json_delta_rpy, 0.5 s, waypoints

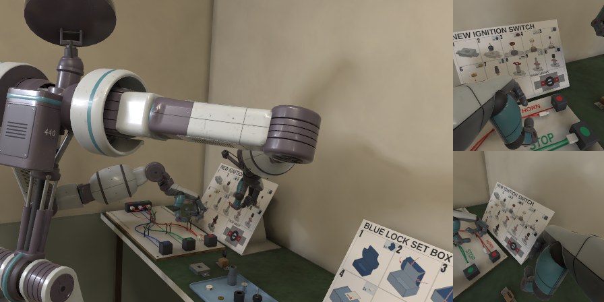R 482 -391 1005, -3 32 -95, 99 -13 -8, 9, tips 24 37 133, 26 79 135, 9 54 93. L 597 -134 875, -22 -35 -91, -84 55 -1, 17, tips 24 -32 133, 26 -85 135, 9 -54 93. Base. Camera -975 -981 1481, 90 41 -17, 42 -91 6

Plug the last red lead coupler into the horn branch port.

{"right": {"position": {"x": 0.0, "y": 0.0, "z": 0.1}, "rotation": {"roll": 0.1, "pitch": 0.0, "yaw": 0.0}, "thumb": {"thumb_x": 0.1, "thumb_y": -0.5, "thumb_z": 0.1}, "index": {"index_x": -0.1, "index_y": -0.5, "index_z": 0.1}, "middle": {"middle_x": 0.0, "middle_y": 0.5, "middle_z": -0.1}}, "left": {"position": {"x": -17.2, "y": -36.4, "z": -50.6}, "rotation": {"roll": -1.2, "pitch": 0.5, "yaw": -3.0}, "thumb": {"thumb_x": 0.1, "thumb_y": 0.5, "thumb_z": 0.0}, "index": {"index_x": 0.0, "index_y": -0.1, "index_z": 0.0}, "middle": {"middle_x": 0.0, "middle_y": 0.0, "middle_z": 0.1}}, "base": {"forward": -0.1, "left": -0.1, "turn_left": 0.0}}
